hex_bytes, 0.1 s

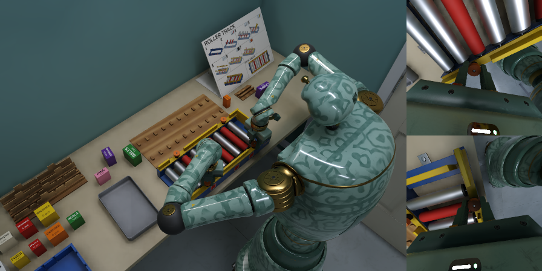R 235 1207 903, 0 100 0, 65 0 -76, 27. L 33 1208 716, 0 100 -1, 100 0 0, 26. Base. Camera 2134, 1 79 62, 100 -1 0

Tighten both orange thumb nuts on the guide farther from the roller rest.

8038058008087F1A93CEE8008008007FF800A9CCE7800800800
